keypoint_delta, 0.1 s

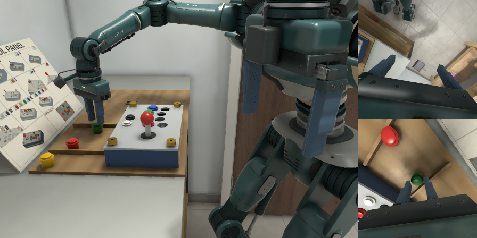R -256 345 754, 0 100 0, -80 0 60, 33. L 119 146 303, 0 100 0, 32 0 -95, 110. Base. Camera 401, -1 42 91, 100 1 0

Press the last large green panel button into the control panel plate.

R499509501502500498502500498 L500500500
